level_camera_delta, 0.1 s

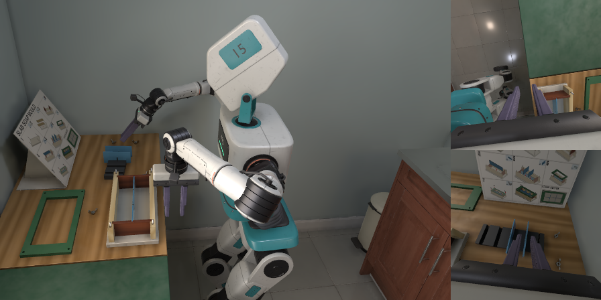R -401 890 1514, -61 79 -8, -12 0 99, 24. L -98 776 893, -3 100 4, -98 -2 -18, 34. Base. Camera 1004, 4 52 85, 100 -7 0

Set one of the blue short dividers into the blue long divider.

R499502504500501500500 L500500500 B500500500
